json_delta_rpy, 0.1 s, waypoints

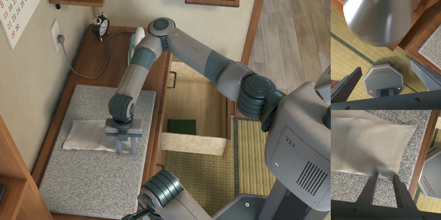R 398 -517 837, -1 0 -100, -75 66 1, 38. L 559 -110 1048, 0 0 -100, 0 -100 0, 128. Camera 803 185 2029, -41 -49 -77, -78 63 2

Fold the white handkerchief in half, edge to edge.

{"right": {"position": {"x": 36.3, "y": -34.8, "z": 26.3}, "rotation": {"roll": 0.4, "pitch": -0.5, "yaw": 0.2}}, "left": {"position": {"x": 0.0, "y": -0.1, "z": -0.1}}}
